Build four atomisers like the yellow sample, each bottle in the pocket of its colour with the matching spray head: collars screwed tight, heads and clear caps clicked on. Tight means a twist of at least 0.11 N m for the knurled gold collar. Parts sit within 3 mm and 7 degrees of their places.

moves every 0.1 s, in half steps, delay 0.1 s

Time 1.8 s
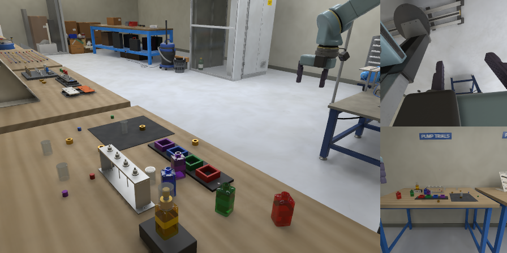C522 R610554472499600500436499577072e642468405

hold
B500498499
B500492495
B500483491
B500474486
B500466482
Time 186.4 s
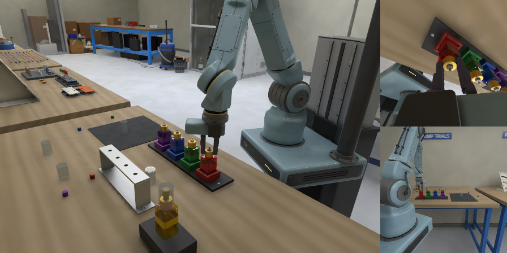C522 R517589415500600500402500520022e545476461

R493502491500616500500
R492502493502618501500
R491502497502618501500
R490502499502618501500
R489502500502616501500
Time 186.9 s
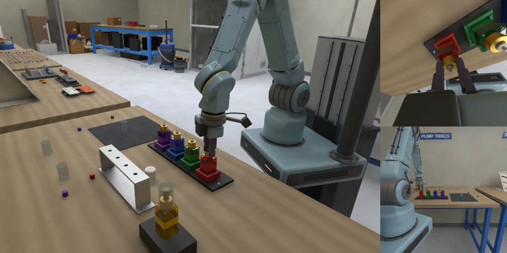C522 R515589412500600500475500597022e550476453

R490502505502618501500
R491502507502618501500
R493502508502616501500
R494502511502616501500
R496502511500616500500
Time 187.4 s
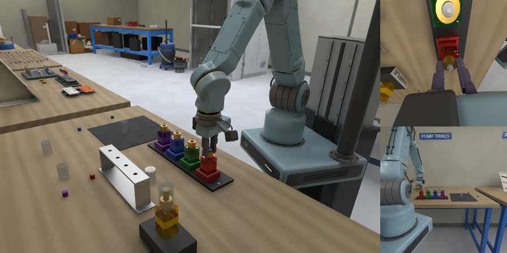C522 R512589413500600500576500565022e555477446

R500502513501616498500e515502482
R500500511501600498500e514502486
R503500510500576500510e514502486
R502500505500546500509e508500490
hold
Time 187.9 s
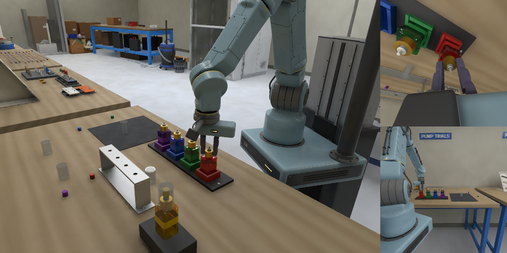C522 R511589416500600500596500474023e560477442

hold
hold
R499500497500472500500
R494500494500432500500
R495500490501404498500
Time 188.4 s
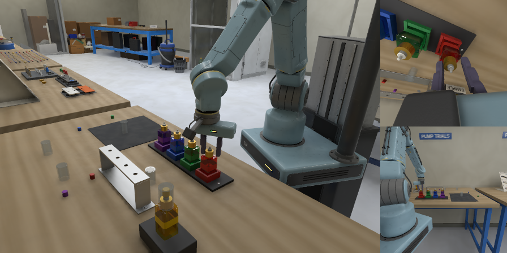C522 R511589416500600500597500474031e560477441

R498500487501390498500
R505500487500384500500
R507500487500382500500
R510500489500384500500
R512500491500382500500
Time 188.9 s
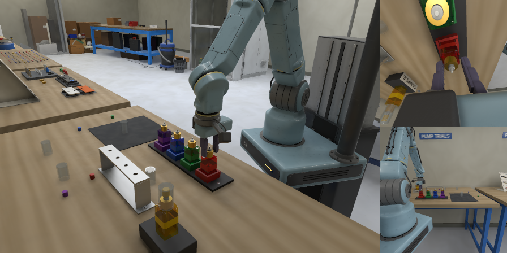C522 R512589413500600500572500569031e554477446

R514500497501384498500
R515500499501384498500
R514500503500384500500
R513498505498382499500
R513500507501382498500
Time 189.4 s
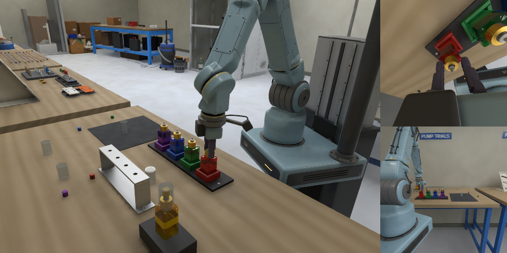C522 R515589412500600500470500595031e550476453

R509500510501384498500
R508500513500384500500
R505500517500382500500
R502500513500384500500e474506537
R498500512501388498500e472508537
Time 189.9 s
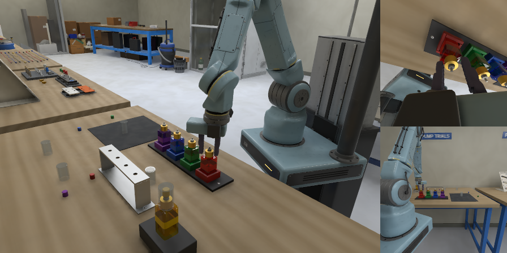C522 R518589415500600500401500514031e545476461

R495500515501388498500
R493500513499388497500
R490500509498390499500
R487500508500392500500
R488502504500402500500
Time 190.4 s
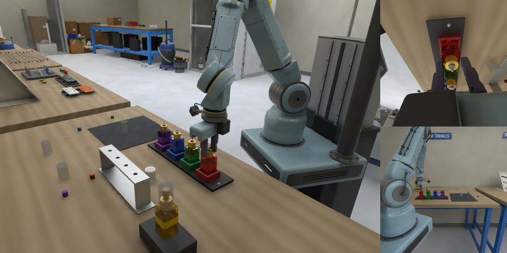C522 R516589418500600500440500420031e537479470

R490502499500420500500
R493500495500442500484
R497500497501472498500
R500500500
hold
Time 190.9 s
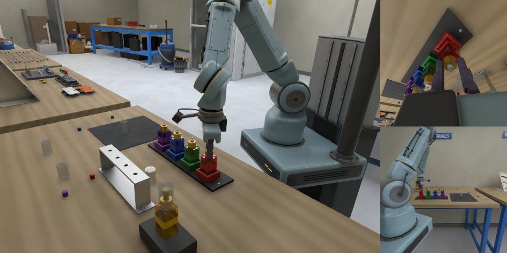C522 R514589418500600500501500400023e532482474

hold
hold
R500500500500500500490
hold
hold
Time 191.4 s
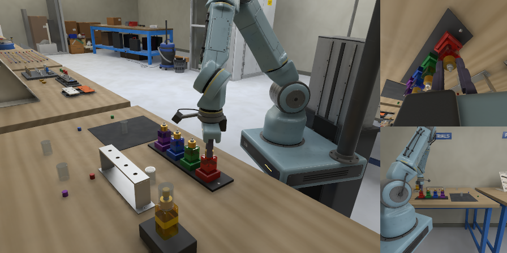C522 R514589418500600500501500400022e532482474

hold
hold
R504500499500540500500
R509502499500582500500
R512502496502600501500
R510502495500606500500
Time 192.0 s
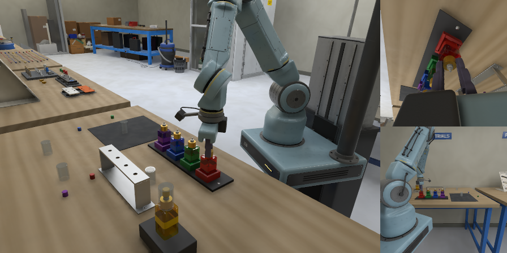C522 R515589418500600500471500404022e534480472

R509502493500612500500
R507502492500612500500
R506502489502610501500
R504502489502612501500
R500502489501614503500
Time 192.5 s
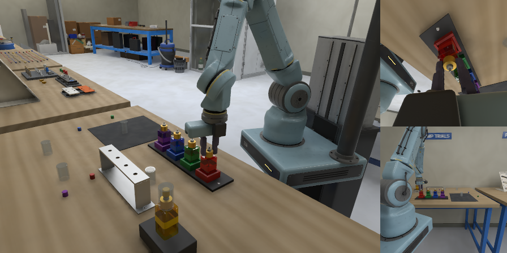C522 R517589416500600500403500477022e542477464

R498502489499616502500
R495502490500616500500
R493502491500616500500
R492502493502618501500
R489502496502618501500
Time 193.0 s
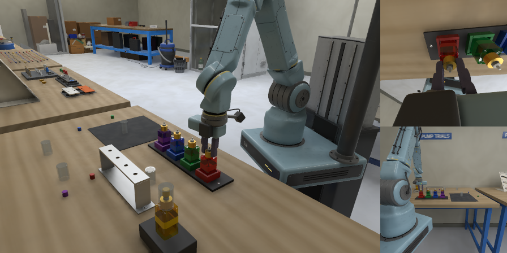C522 R516589413500600500435500576022e548476456

R490502499500618500500
R489502500500618500500
R490502505502618501500
R490502505502618501500
R493502508502618501500
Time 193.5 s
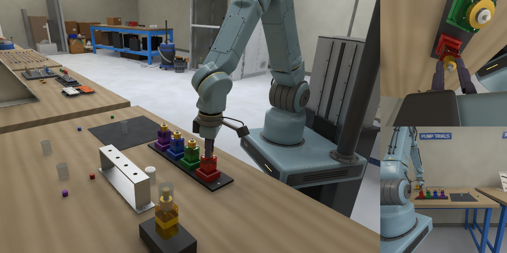C522 R513589412500600500540501592022e553477449

R494502511500616500500e513502481
R496502511500618500500e514502484
R500502513501616498500
R502502511501602498500
R503502510500578500500
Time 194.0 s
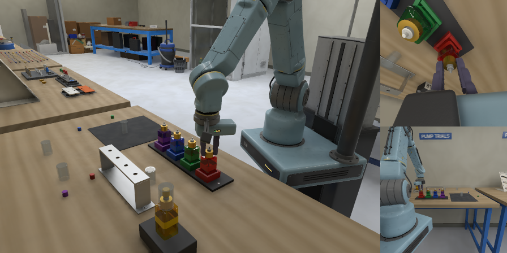C522 R511589415500600500600500505023e558477443

R502502505500548500500
hold
hold
R499500502500502500512
R497498501
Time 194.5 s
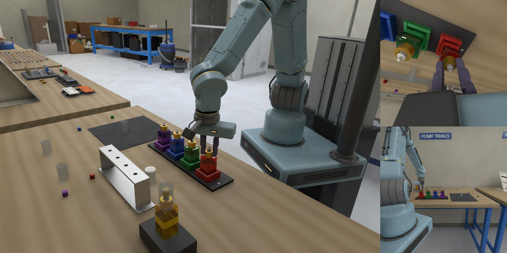C522 R511589416500600500595500468022e560477441

hold
hold
hold
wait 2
R497486501
R496470501
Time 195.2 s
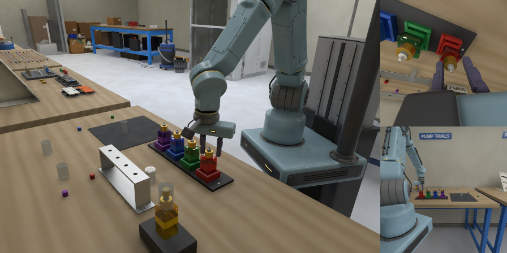C522 R511589416500600500594500467034e560477441

R497462503500496500500
R494462506502488501500
R486470514500466500500
R477480522501444498500
R473490527501424498500
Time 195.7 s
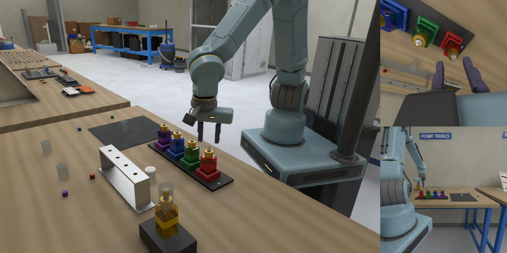C522 R509580418500600500599500485034e563474447

R473496527500408500500
R476502525500398500500
R480508520500396500500
R484512515501400498500
R490514511501410498500
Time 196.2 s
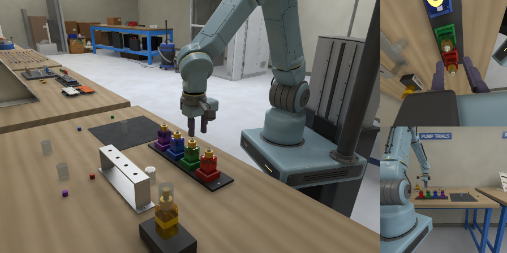C522 R502580425500600500573500568034e556474454

R494512506500430500500
R499510502500454500500
R502514501500476500500
R500526500
R499530502
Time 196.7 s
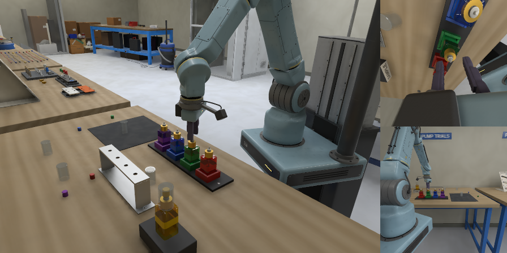C522 R501584426500600500533500594034e551475457

R501526503
R503518503
R501510503500500500481
R499504502
hold
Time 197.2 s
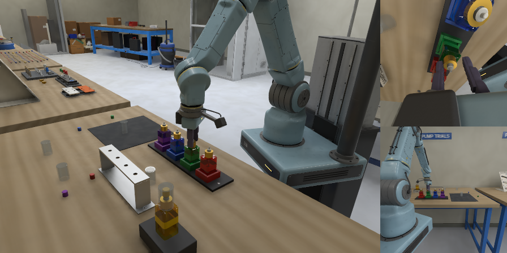C522 R501589427500600500533500594030e548477455

hold
hold
hold
hold
R500502500500518500490
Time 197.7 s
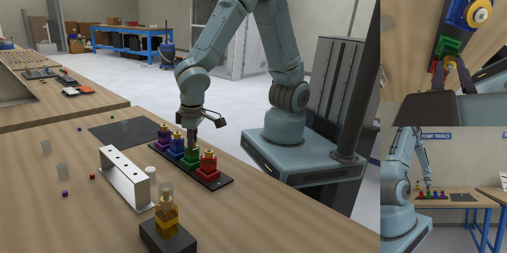C522 R501589427500600500533500594022e548477455

R497502501500542500500
R496502505500562500500
R494502506500572500500
R495502507500564500500
R498502506500552500500
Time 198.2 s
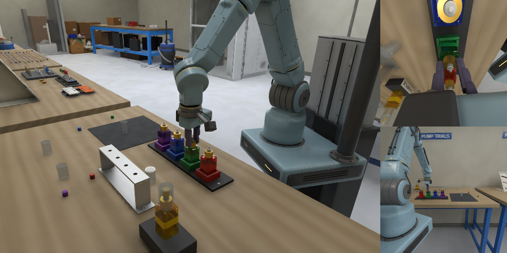C522 R500589427500600500572500570023e549477452

R499502504500532500500
hold
hold
R500500500500502500512
R498498499
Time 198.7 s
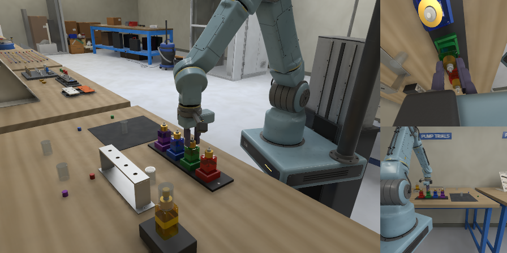C522 R500589428500600500584500555022e550477450

hold
hold
hold
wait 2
R498486499
R494468498
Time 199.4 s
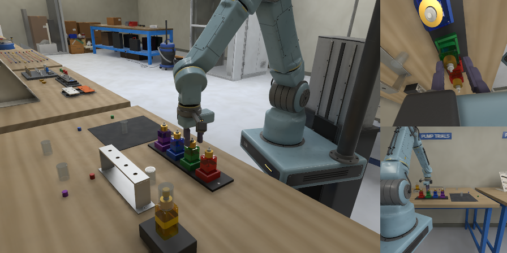C522 R500589428500600500584500554034e550477450

R487454493
R474452489500504500500
R446462479499510497500
R418476467497514497490
R403492461495522496500
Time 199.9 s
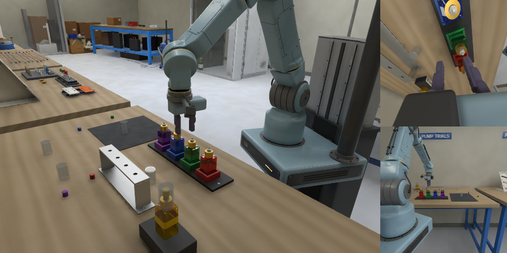C522 R491577424501600499587500550034e551476452

R402502461492530497500
R400510458490538499500
R398516457488544498500
R398518457485552499500
R400522458483558500500
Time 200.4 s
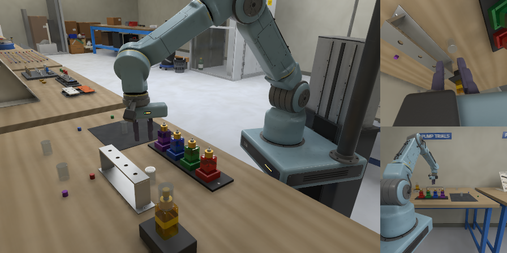C522 R463579413502599490598500519024e533491443

R400526458480562501500
R398530457480564503500
R400534460483560505500
R402540461485552507500
R405548462487546508500
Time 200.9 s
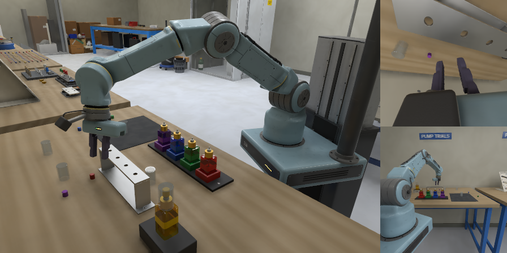C522 R436586401491597476593500463024e517511437

R413552469489540507500
R432554476492532506500
R453552483494524506500
R474540489495516507500
R488528498499510504500
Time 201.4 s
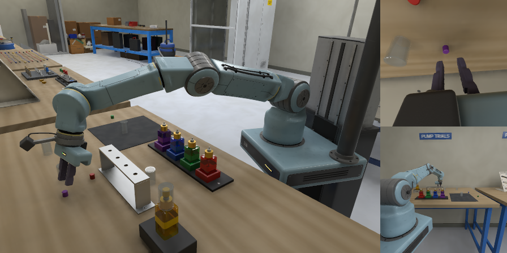C522 R418600394479594473578499437024e506537434

R496512501
hold
hold
hold
R503510499497500501500
R504520499
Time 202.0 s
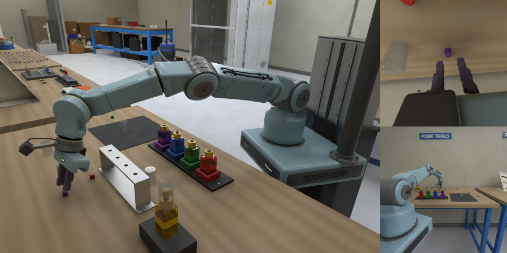C522 R417602394477594473576500435024e505540434

R504522499500500500500
R503516499
R501512498
R500510500
R500506500
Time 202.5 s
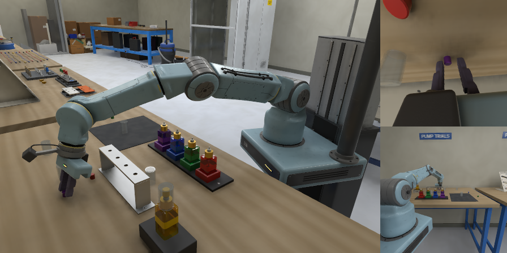C522 R418607394477593473576500435024e506540433

hold
R500500500500500500483
R500500500
hold
hold
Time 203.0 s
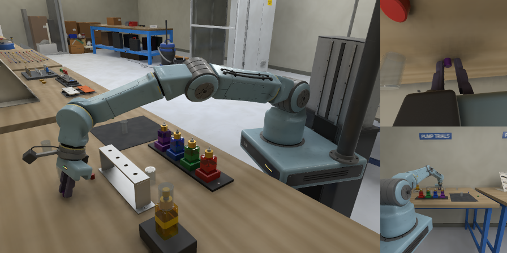C522 R418608394477593473576500435013e505541433

hold
hold
hold
hold
R500484500
R503466503500496500500
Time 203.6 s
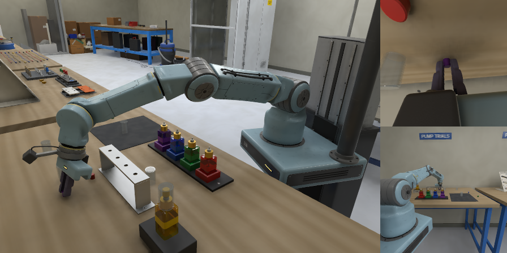C522 R418608394477593473576500435012e505541433

R516440514500486500500
R532424530500472500500
R549422547500454500500
R564434559501436498500
R567450562501424496500
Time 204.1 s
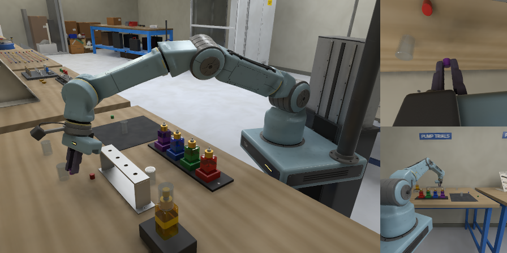C522 R424592400482593468588501452012e510523438

R565460561501416498500
R565470561499412497500
R568472565499410496500
R569476569501406498500
R570480572501404498500
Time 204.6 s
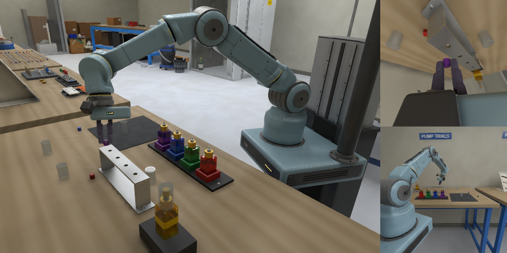C522 R443581417509593465596501528012e512506455

R571482574501402498500
R574484579501398498500e515466546
R574488584503396499500
R575492586503396499500
R575496586501398498500
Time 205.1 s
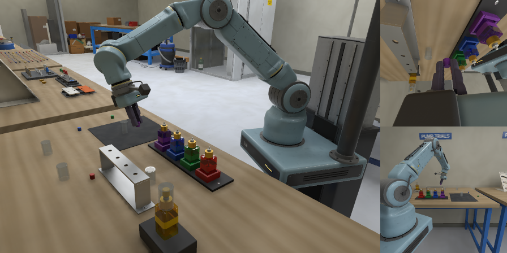C522 R462576438533594487534501594012e517496467

R565502579501412498500
R554510564503428499500
R536516543503448499500
R519516524500468500500
R507512511500484500500
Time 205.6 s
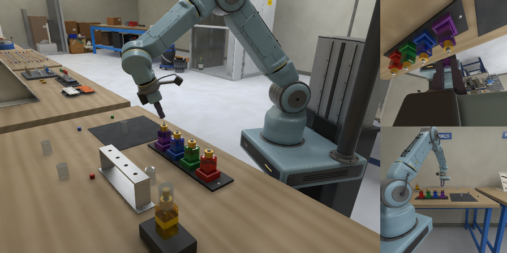C522 R479578456533593513462500592012e526486473

hold
hold
hold
R500508500
R502516501
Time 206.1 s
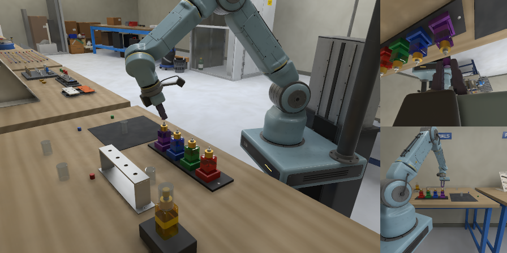C522 R479579457532593516455500590012e526486474

R502516501
R500512500
R498510499
R500512500
R500512500
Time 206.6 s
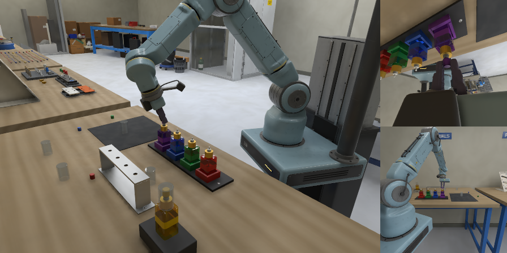C522 R480583457532593516456500590012e525487473

R500518500
hold
hold
R499510502
R499502502
R500498500
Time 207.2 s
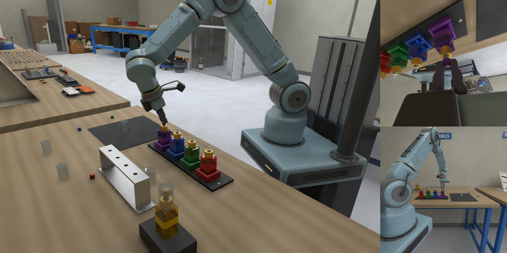C522 R480583457532593516456500590012e525487473

R500494500
hold
R500496500
hold
hold
R500502500
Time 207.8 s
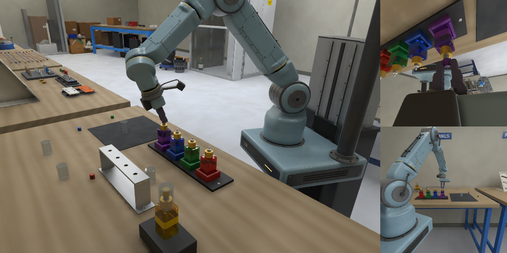C522 R480582457532593516456500590012e525487473

R500506500500500500511
hold
hold
hold
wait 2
R501488498
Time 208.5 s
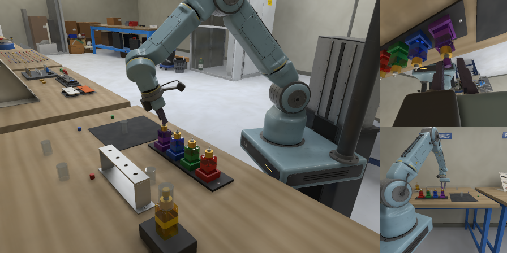C522 R480583457532593516456500590024e525487473

R498476499
R478474507499500502500
R451482519498500506500
R425498533495502509500
R407508539493502513500
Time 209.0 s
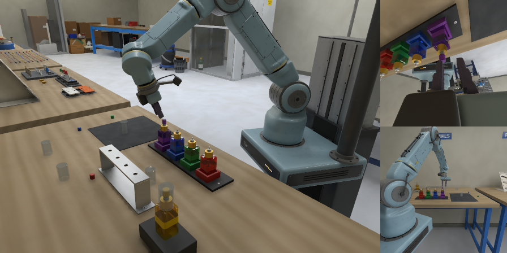C522 R474578459530594515455500590024e525487474

R400514543491502518500
R400518541490504522500
R398522542489506526500
R397524540485504529500
R397526540487504531500
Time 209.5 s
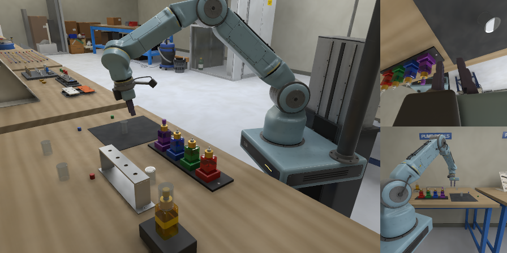C522 R448582470514599506459500591024e514497481

R399526540487506531500
R397528540487506531500
R399528540487504531500
R399530538487504531500
R399532538487506531500
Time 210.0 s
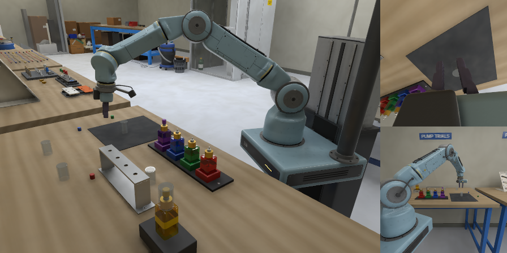C522 R420589481486599494462500593024e504511491

R401534539490506528500
R406536537491504526500
R421536531492504523500
R440534525494504517500
R462526512496502511500
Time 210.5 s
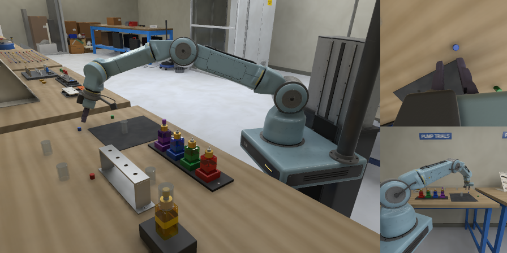C522 R395598492463592487466500594024e494534498

R482520504497502508500
R493510502
R498504499499500502500
R498500499
hold
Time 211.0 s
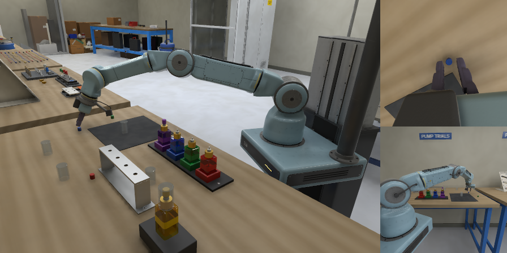C522 R390603494457589485467500595024e492542499

R500500500
R500510500
R502520501
R501522503
R499514502
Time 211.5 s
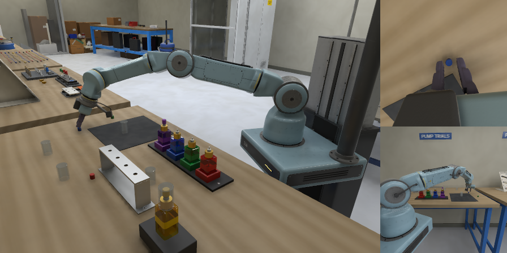C522 R390605494457589485467500594024e492542499

R499512502
R499510502
R499506502
hold
hold
